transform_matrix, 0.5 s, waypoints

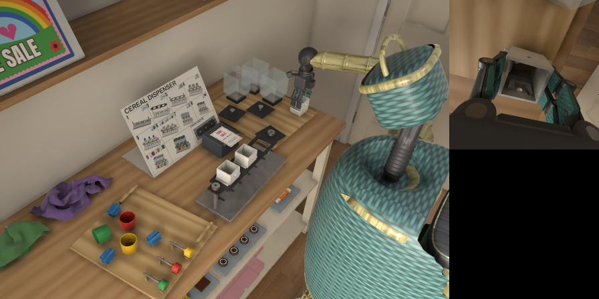R 614 -742 73, 0 0 -100, -9 -100 0, 59. Base. Camera -26 795 1229, 42 -61 -67, -81 -59 3
matrix: 0.996 -0.091 -0.001 0.614 -0.091 -0.996 0.000 -0.742 -0.001 0.000 -1.000 0.073; gripper: 0.059
base: 0.000 0.000 0.000

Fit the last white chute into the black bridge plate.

matrix: 0.999 -0.054 -0.001 0.598 -0.054 -0.999 0.002 -0.603 -0.001 -0.002 -1.000 0.176; gripper: 0.049
